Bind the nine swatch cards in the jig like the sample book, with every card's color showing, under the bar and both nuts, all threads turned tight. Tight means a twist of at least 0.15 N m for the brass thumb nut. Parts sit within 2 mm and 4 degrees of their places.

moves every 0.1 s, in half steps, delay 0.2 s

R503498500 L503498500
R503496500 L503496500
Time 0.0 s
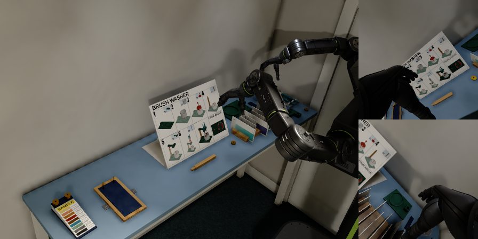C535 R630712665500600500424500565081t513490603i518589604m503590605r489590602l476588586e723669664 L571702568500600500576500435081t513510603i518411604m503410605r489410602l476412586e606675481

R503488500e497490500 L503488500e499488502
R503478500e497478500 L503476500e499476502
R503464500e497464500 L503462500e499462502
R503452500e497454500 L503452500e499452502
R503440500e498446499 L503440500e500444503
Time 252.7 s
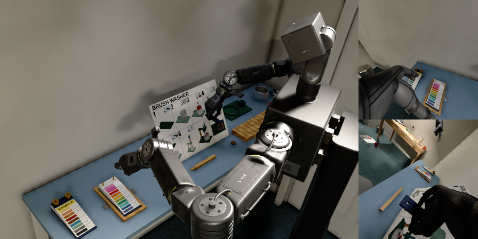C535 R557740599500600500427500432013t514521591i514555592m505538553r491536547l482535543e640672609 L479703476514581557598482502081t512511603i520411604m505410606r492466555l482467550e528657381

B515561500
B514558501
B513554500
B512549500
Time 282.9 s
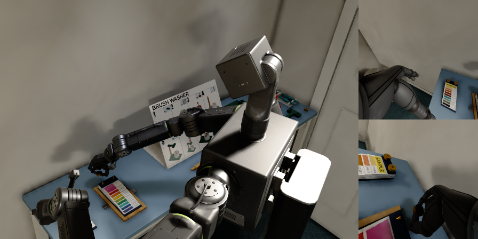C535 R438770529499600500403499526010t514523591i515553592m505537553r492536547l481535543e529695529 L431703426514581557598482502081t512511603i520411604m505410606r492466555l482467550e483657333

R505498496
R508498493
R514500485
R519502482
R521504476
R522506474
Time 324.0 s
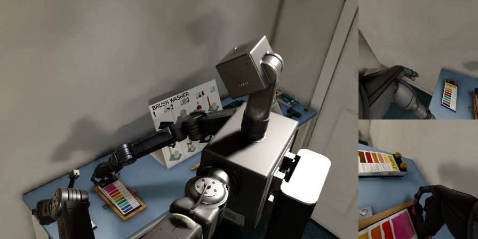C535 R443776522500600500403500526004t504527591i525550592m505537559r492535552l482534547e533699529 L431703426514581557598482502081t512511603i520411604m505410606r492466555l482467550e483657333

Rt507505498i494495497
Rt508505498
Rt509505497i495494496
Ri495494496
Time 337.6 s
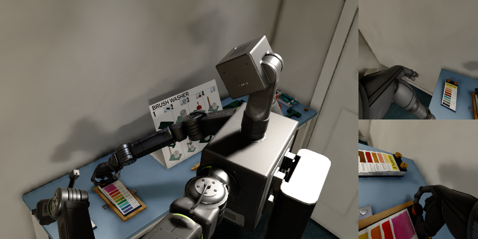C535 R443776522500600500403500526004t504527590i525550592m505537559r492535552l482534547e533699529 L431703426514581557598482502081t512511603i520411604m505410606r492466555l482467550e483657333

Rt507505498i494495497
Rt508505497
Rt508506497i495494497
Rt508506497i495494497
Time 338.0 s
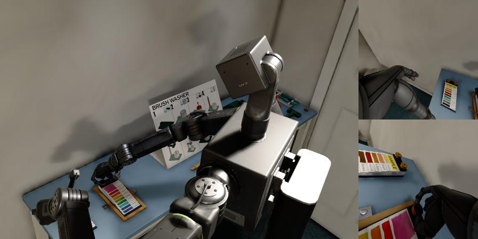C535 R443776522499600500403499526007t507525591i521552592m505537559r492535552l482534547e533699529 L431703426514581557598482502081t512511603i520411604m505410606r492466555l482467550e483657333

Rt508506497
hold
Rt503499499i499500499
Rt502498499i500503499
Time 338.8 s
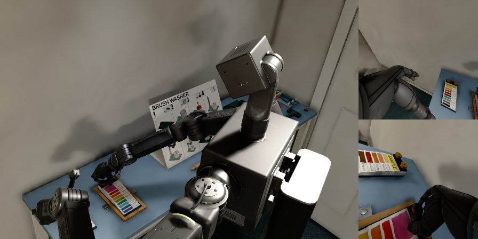C535 R443776522499600500403499526014t516521591i515557592m505537559r492535552l482534547e533699529 L431703426514581557598482502081t512511603i520411604m505410606r492466555l482467550e483657333

Rt488503500i510496500
Rt494505500i505495500
Rt500507499i499492499
Rt505509498i495490497
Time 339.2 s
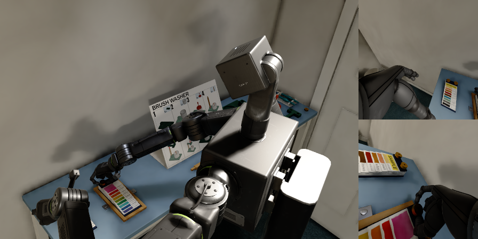C535 R443776522499600500403499526011t504522591i526555592m505537559r492535552l482534547e533699529 L431703426514581557598482502081t512511603i520411604m505410606r492466555l482467550e483657333

Rt507507498i495492497
hold
Rt506505498i495494497
Rt507505498i495494497
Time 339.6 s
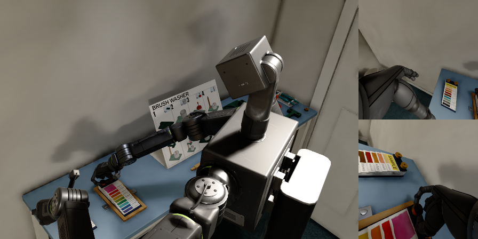C535 R443776522500600500403500526004t504527591i525550592m505537559r492535552l482534547e533699529 L431703426514581557598482502081t512511603i520411604m505410606r492466555l482467550e483657333

Rt508505498i495494497
Rt508505497i495494496
Rt508506497i495494497
Rt508506496i496493496
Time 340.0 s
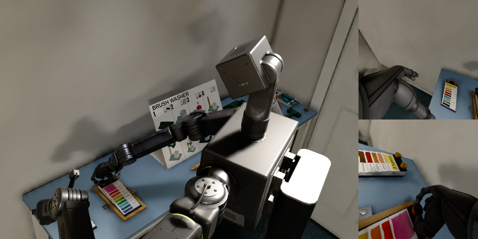C535 R443776522499600500403500526007t508525591i521552593m505537559r492535552l482534547e533699529 L431703426514581557598482502081t512511603i520411604m505410606r492466555l482467550e483657333

hold
Rt503499499i498499499
Rt502498500i499502500
Rt501497500i499504500
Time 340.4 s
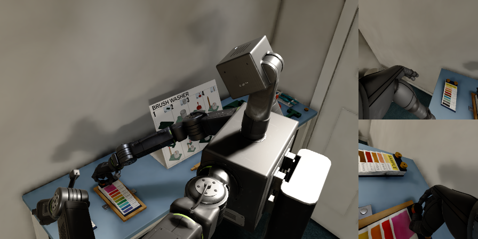C535 R443776523499600500403499526009t515524591i515554592m505537559r492535552l482534547e533699529 L431703426514581557598482502081t512511603i520411604m505410606r492466555l482467550e483657333

Rt500498500i501503500
Rt495499499i505502499
Rt490501500i510499500
Rt487502500i511496500
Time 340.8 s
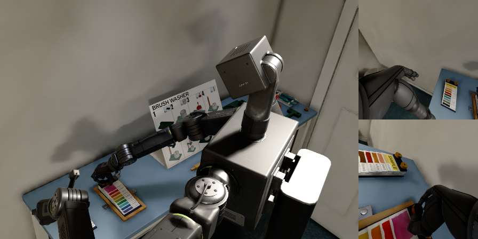C535 R443776522499600500403499526014t516521591i515558592m505537559r492535552l482534547e533699529 L431703426514581557598482502081t512511603i520411604m505410606r492466555l482467550e483657333

Rt490504500i507495500
Rt497506499i501493499
Rt504509499i497491498
Rt507509498i495491497
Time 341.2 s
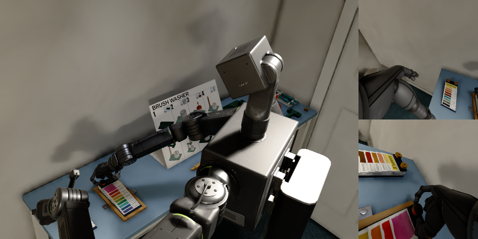C535 R443776522499600500403499526011t503522591i526555592m505537559r492535552l482534547e533699529 L431703426514581557598482502081t512511603i520411604m505410606r492466555l482467550e483657333

Rt506506499
Rt506505498i495494497
Rt507505498
Rt508505498i495495497
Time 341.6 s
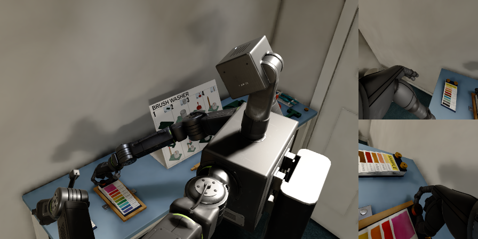C535 R443776522499600500403499526004t505527591i525550592m505537559r492535552l482534547e533699529 L431703426514581557598482502081t512511603i520411604m505410606r492466555l482467550e483657333

Rt508505497i494495496
Rt508506497
R503500500t508506497i495493497
Rt507506497
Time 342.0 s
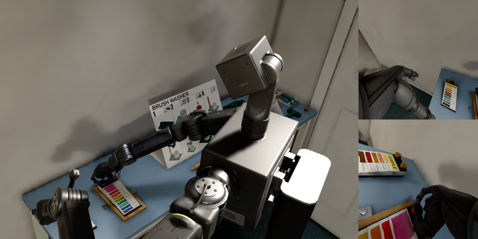C535 R443776522499600500403500526008t509525591i520553592m505537559r492535552l482534547e533699529 L431703426514581557598482502081t512511603i520411604m505410606r492466555l482467550e483657333

Rt506507497i499492497
Rt503499499i499501499
Rt502497499i499504499
hold
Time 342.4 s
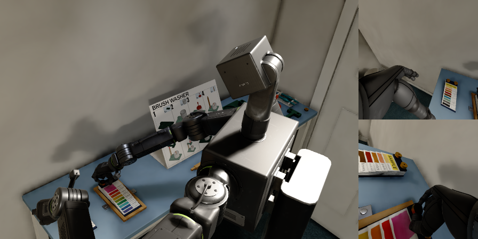C535 R443776523499600500403499526010t515523591i515554593m505537559r492535552l482534547e533699529 L431703426514581557598482502081t512511603i520411604m505410606r492466555l482467550e483657333

Rt497498500i503503500
Rt491500500i508500500
Rt487502500i511497500
Rt488503500i509496500
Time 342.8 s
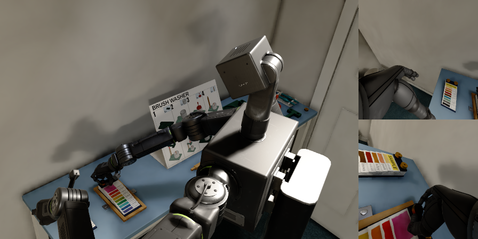C535 R443776522499600500403499526014t516520590i515558592m505537559r492535552l482534547e533699529 L431703426514581557598482502081t512511603i520411604m505410606r492466555l482467550e483657333

Rt495505500i504494500
Rt502507499i499492498
Rt506510498i495490497
Rt507507499
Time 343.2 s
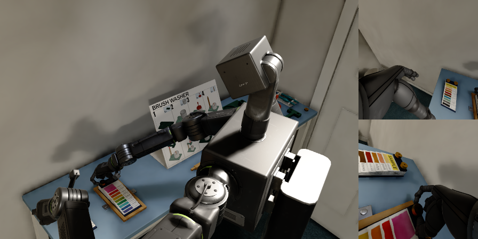C535 R443776522499600500403499526008t502524591i526553592m505537559r492535552l482534547e533699529 L431703426514581557598482502081t512511603i520411604m505410606r492466555l482467550e483657333

hold
Rt506505498i495494497
Rt507505498
Rt508505497i494495496
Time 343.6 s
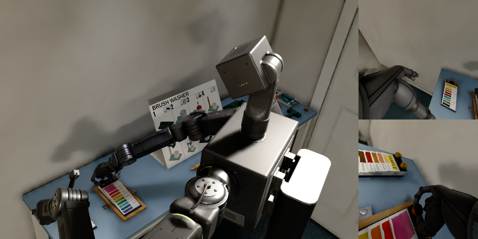C535 R443776522499600500403499526004t505527591i525550592m505537559r492535552l482534547e533699529 L431703426514581557598482502081t512511603i520411604m505410606r492466555l482467550e483657333

Rt509505497i495494496
Rt509506497i495494497
Rt508506497i496493497
hold
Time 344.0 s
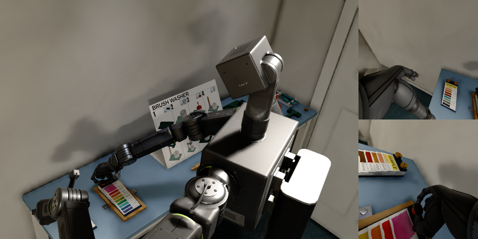C535 R443776522500600500403500526008t509525591i520553592m505537559r492535552l482534547e533699529 L431703426514581557598482502081t512511603i520411604m505410606r492466555l482467550e483657333

Rt503507497
Rt501503498i500497498
Rt502499499i500503499
Rt502497500i500505500
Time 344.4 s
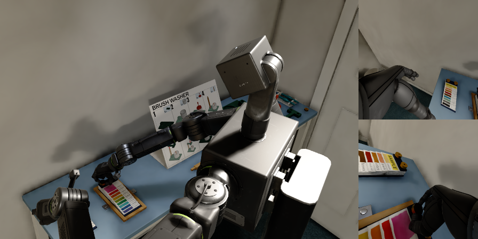C535 R443776522499600500403499526010t515523591i515554592m505537559r492535552l482534547e533699529 L431703426514581557598482502081t512511603i520411604m505410606r492466555l482467550e483657333

hold
Rt500498500
hold
Rt498500500
Rt499500500
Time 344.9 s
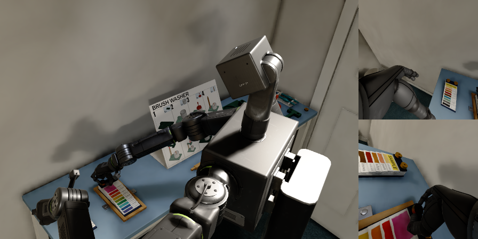C535 R443776522499600500403499526015t516520591i515558592m505537559r492535552l482534547e533699529 L431703426514581557598482502081t512511603i520411604m505410606r492466555l482467550e483657333

Rt499499500m500499503r500500502l500500501
Rt499499499i499501499m500499504
Rt499502499i500498499r500499504l501499503
Rt500505500i500494500
Ri500495500
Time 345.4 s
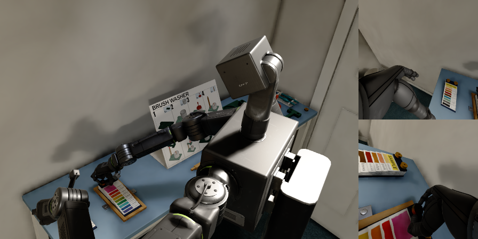C535 R443776522499600500403499526016t515519591i514559592m505536561r492535553l482534547e533699529 L431703426514581557598482502081t512511603i520411604m505410606r492466555l482467550e483657333

Rt500501500i501495500
Rt500499499i500499499
Rt500502498i501496498m500500499r500500499
Rt500505498i501494497m500500497r500500497l500500498
hold
Rt501506499i501494498m500500497
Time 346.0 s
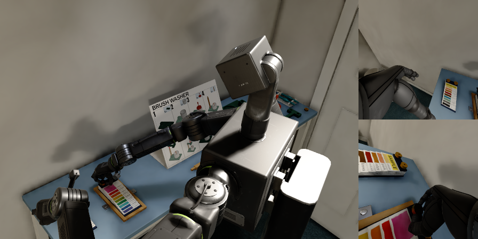C535 R443776522500600500403500526011t514522590i515554591m505536562r492534555l483533550e533699529 L431703426514581557598482502081t512511603i520411604m505410606r492466555l482467550e483657333

Rm500500497r500500498l500500498
Rr500500498
Rm500500497r500500498l500500498
Rt500505498r500500498l500500498
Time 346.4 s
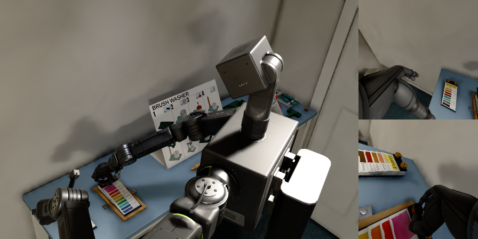C535 R443776522499600500403500526010t515523591i515554592m505536558r492534552l482533547e533699529 L431703426514581557598482502081t512511603i520411604m505410606r492466555l482467550e483657333

hold
Rm500500498r500500498l500501498
hold
hold
Rm500501499r499501498l500501499
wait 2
Ri501496498m500500501r500499501l500500501
Rt500499500i500503500m500499502r501499502l500499502
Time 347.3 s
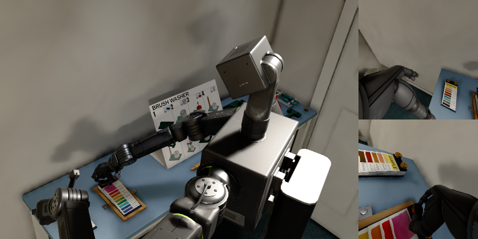C535 R443776522499600500403499526010t515523591i515554592m505537553r491534548l482535543e533699529 L431703426514581557598482502081t512511603i520411604m505410606r492466555l482467550e483657333

Rt500497500i501505500m500499503r501499503
Rt496498500i504504500r500500503l501499502
Rt491500500i508500500m500500502
Rt488502500i510497500m500500502r500500502
Rt491503500i508495500l500500501
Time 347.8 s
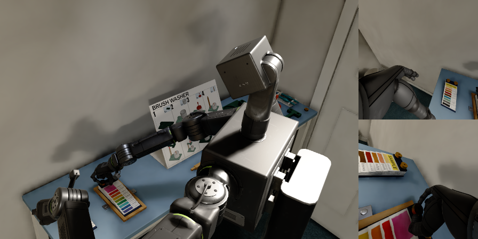C535 R443776522499600500403499526014t513521591i517558592m505536556r492533551l482534546e533699529 L431703426514581557598482502081t512511603i520411604m505410606r492466555l482467550e483657333

Rt496505499i503494499
Rt503508499i498492498m500500501r500500501l500500501
Rt506509498i495491497
Rt507506499l500500501
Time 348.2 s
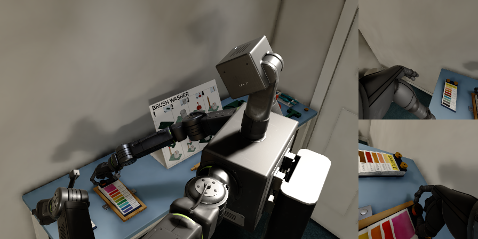C535 R443776522499600500403499526007t503525590i526553591m505536558r492533552l482534547e533699529 L431703426514581557598482502081t512511603i520411604m505410606r492466555l482467550e483657333

Ri496494498m500500501r500500501
Rt506505498i495495497
Rt507505498
Rt508505498i494495497
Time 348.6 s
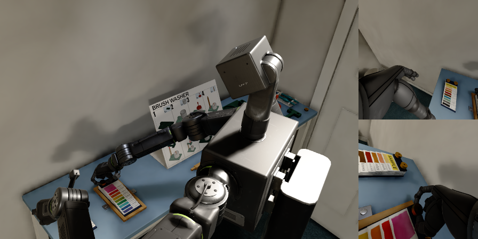C535 R443776522499600500403499526004t505527591i524551592m505536559r492533553l482534548e533699529 L431703426514581557598482502081t512511603i520411604m505410606r492466555l482467550e483657333

Rt509505497i495495497
Ri495494497
Rt508506497
Ri498493497
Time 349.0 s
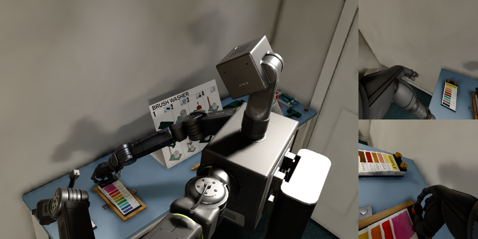C535 R443776522499600500403499526007t509525591i519553592m505536559r492533554l482534548e533699529 L431703426514581557598482502081t512511603i520411604m505410606r492466555l482467550e483657333

Rt503499500i498500500
Rt502498499i498503500
Rt502497499i499505500
Rt499498499i502503499
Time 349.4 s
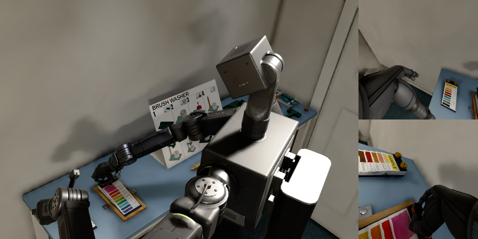C535 R443776522499600500403499526010t515523591i515555592m505536559r492533554l482534548e533699529 L431703426514581557598482502081t512511603i520411604m505410606r492466555l482467550e483657333

Rt493499500i507501500
Rt488501500i511498500
Rt487503500i510496500
Rt493504500i506495500
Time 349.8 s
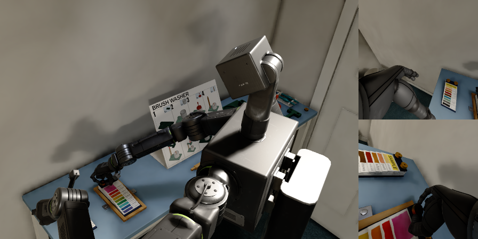C535 R443776522499600500403500526014t512520591i519558592m505536559r492533554l482534548e533699529 L431703426514581557598482502081t512511603i520411604m505410606r492466555l482467550e483657333

Rt500507500i500493499
Rt505509499i496491498
Rt506509498i495491497
Rt506506498i495494497
